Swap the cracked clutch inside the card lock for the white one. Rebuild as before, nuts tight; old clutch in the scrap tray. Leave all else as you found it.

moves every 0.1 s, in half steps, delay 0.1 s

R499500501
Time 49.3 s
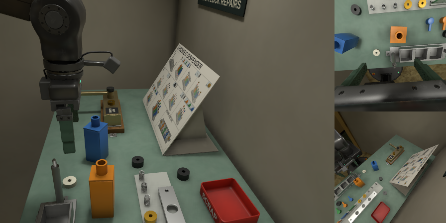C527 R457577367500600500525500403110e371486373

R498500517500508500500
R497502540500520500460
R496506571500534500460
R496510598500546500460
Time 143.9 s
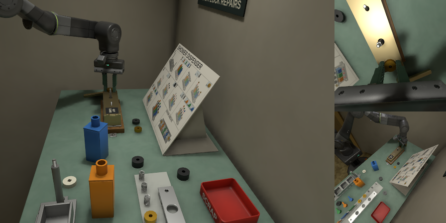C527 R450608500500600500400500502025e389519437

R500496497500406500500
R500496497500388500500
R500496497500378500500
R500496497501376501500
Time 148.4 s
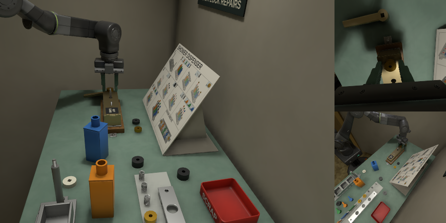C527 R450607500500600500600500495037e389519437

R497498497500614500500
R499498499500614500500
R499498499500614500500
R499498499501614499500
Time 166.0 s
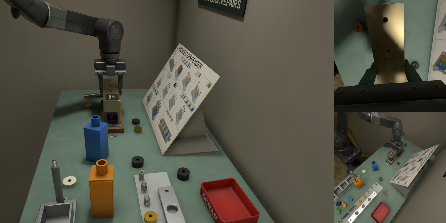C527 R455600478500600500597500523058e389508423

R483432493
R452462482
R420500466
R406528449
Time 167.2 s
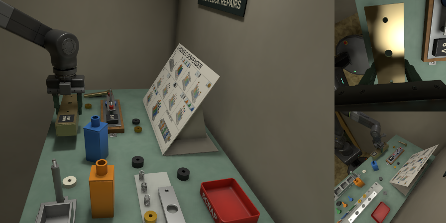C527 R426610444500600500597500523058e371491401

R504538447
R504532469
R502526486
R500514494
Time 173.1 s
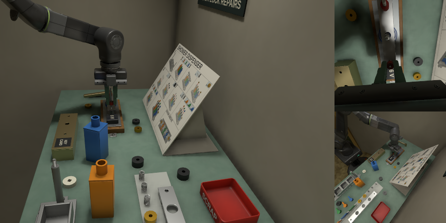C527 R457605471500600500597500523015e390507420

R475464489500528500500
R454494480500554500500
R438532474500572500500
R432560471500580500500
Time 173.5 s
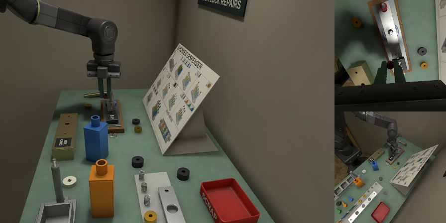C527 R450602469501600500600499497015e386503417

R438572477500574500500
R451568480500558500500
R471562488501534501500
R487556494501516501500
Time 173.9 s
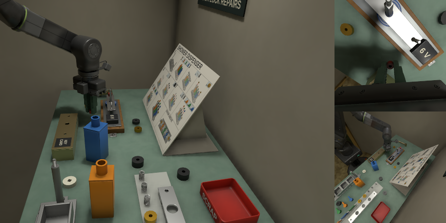C527 R438618464500600500586500450015e382502418

R496544496
R498530496
R500514497
hold
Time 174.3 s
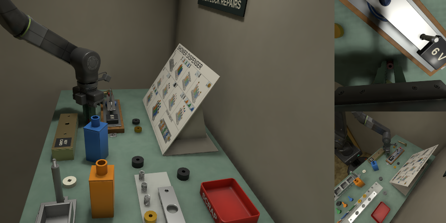C527 R438625464500600500585500448015e384505421

hold
hold
R499498499500500500514
hold
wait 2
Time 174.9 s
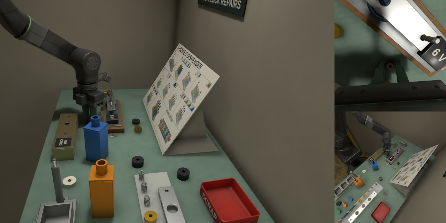C527 R438625464500600500585500448029e385505421

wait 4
R499478499
R500454503
R505428521
R512416540
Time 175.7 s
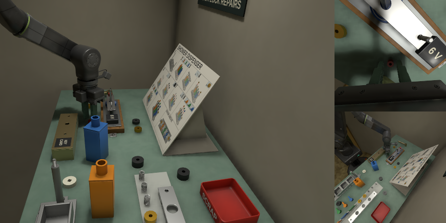C527 R438621464500600500585500448029e383503419

R519408557
R524408567
R526416576
R526432585
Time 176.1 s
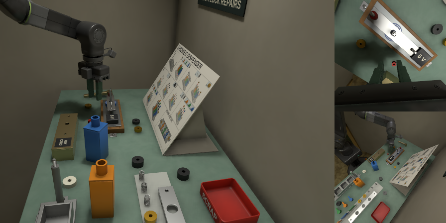C527 R442602476500600500585500448029e381503419

R528466586
R527500581
R521530564
R514542542
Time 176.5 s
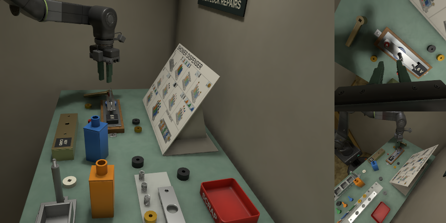C527 R448594494500600500585500448029e386511430

R507530519
hold
hold
hold
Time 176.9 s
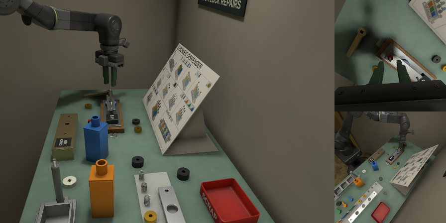C527 R450600500500600500585500448029e388517435

R497518497
R497538497
R499544499
R500538497
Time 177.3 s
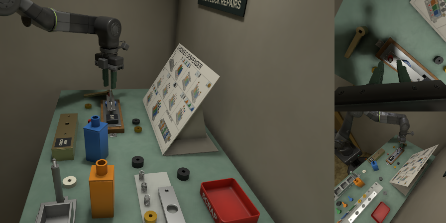C527 R450606500500600500585500448029e389519437

R500530497
R498522496500500500471
R497512497
hold
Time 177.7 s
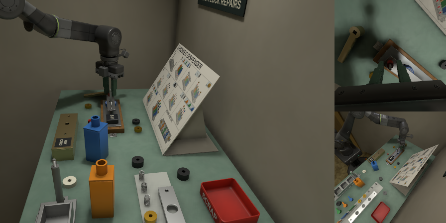C527 R450612500500600500585500448029e390520438

hold
hold
hold
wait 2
R500476497
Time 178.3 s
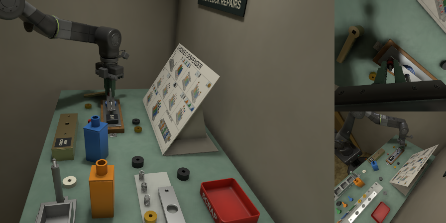C527 R450612500500600500585500448015e390520438

R500456497
R499440499
R494442500500498500500
R475466510500490500500
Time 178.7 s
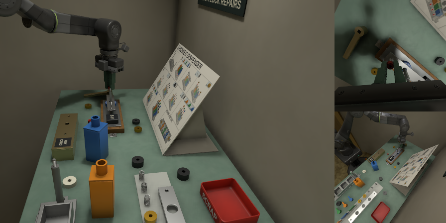C527 R450603500500600500585500448015e389518436

R452500521500484500500
R435538531500478500500
R431560532500476500500
R439570529500478500500
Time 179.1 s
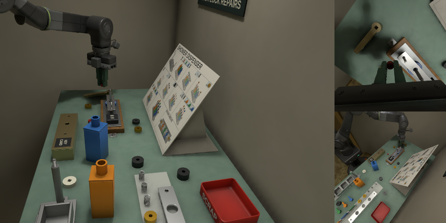C527 R438608506500600500592500461015e383517439

R450568523501482499500
R465560515501486499500
R476552508501492501500
R487542502501496501500
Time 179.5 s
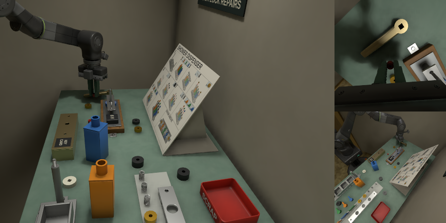C527 R430620510500600500596499471015e380520443

R494528500
R499514499
hold
hold
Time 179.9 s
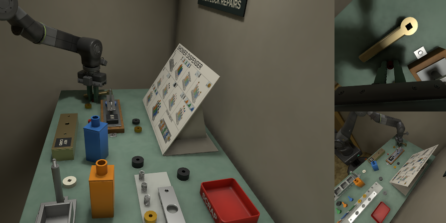C527 R429626510500600500596500472015e381522445

R500498497500500500514
hold
hold
hold
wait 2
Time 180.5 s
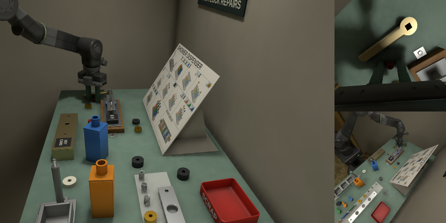C527 R429626510500600500596500472029e381523445

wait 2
R497472497
R498444496500500500514
R508412485500494500500
R521396473500488500500
R540396450500478500500
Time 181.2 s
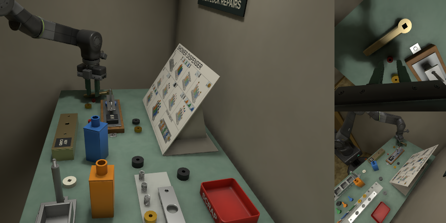C527 R431612509500600500597500475043e379516439

R555412429500468500500
R567432413500460500500
R572452407500456500500
R571478408500456500500
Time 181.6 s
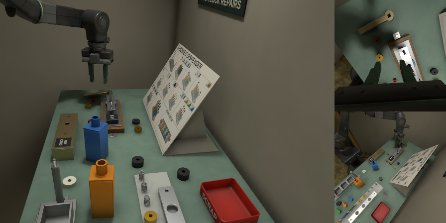C527 R441597496500600500600500495043e382510430

R563504417499460499500
R541532445499474499500
R516548476
R502536494500498500500
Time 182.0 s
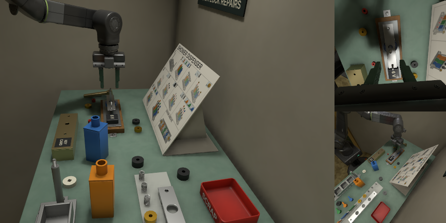C527 R454597480500600500598500522043e388508423

hold
hold
hold
R499518499
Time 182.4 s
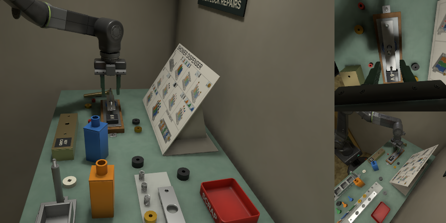C527 R455602479500600500597500523043e389509424

R499538499
R499546499
R497540497
R498530496
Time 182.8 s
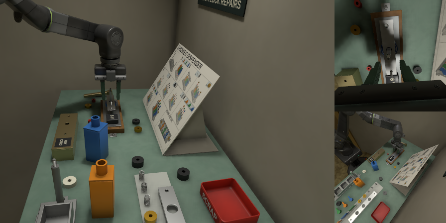C527 R455608479500600500597500523043e390511425

R498520496500498500460
R500510497500498500460
R499502499500500500460
hold
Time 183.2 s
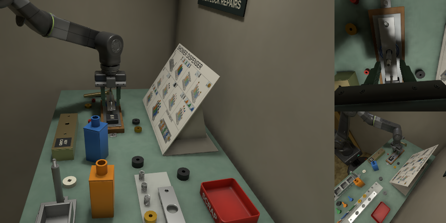C527 R455613479500600500597500524043e391512427

R499498499500500500471
hold
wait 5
R500474497
R499450499
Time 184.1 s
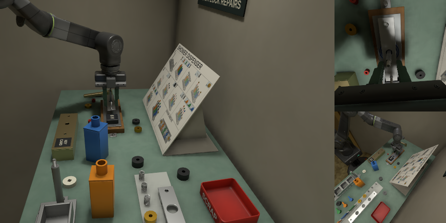C527 R455613479499600500597501524029e391512426

R497432497501500499500
R499428499
R501426499
R506434502
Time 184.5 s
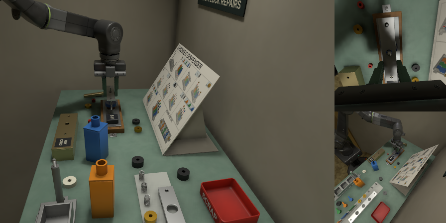C527 R455601479500600500597500524029e389509424

R535468521
R566512540
R581554548
R573576544
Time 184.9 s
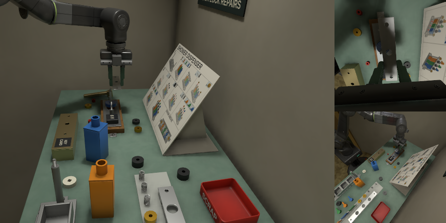C527 R462595484500600500597500523029e393513427

R551588530
R532590518
R515580508
R504568501
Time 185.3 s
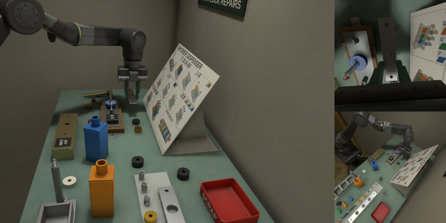C527 R474613491500600500597500524029e404530436

R499550499
R497534497
R499516499
hold
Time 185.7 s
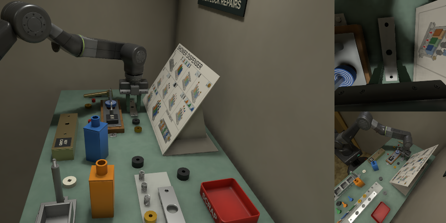C527 R475625492500600500597500524029e406534438

hold
R499498499500500500514
hold
hold
hold
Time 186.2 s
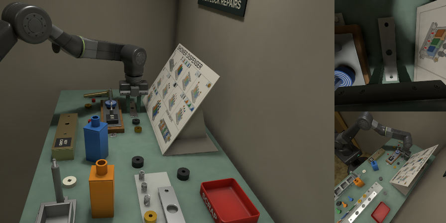C527 R475626492500600500597500524035e406535439

hold
hold
R498498496
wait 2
R499498499
hold
